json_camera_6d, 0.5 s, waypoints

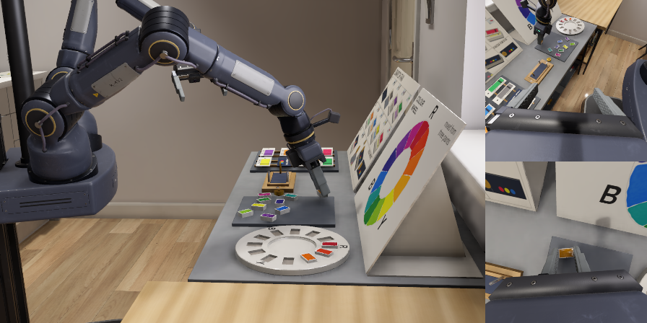R 184 60 1378, 40 87 29, 18 24 -95, 29. L -108 -187 1623, 29 82 -50, -94 16 -29, 110. Camera 453, -4 -97 -25
{"right": {"position": [0.184, 0.060, 1.378], "rotation": [0.901, -0.431, 0.058, 0.176, 0.239, -0.955], "gripper": 0.029}, "left": {"position": [-0.108, -0.187, 1.623], "rotation": [0.156, -0.555, -0.817, -0.943, 0.161, -0.290], "gripper": 0.110}}

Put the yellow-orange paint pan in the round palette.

{"right": {"position": [0.129, 0.085, 1.204], "rotation": [0.916, -0.389, -0.101, -0.002, 0.248, -0.969], "gripper": 0.000}, "left": {"position": [-0.108, -0.187, 1.623], "rotation": [0.155, -0.555, -0.817, -0.943, 0.163, -0.290], "gripper": 0.110}}
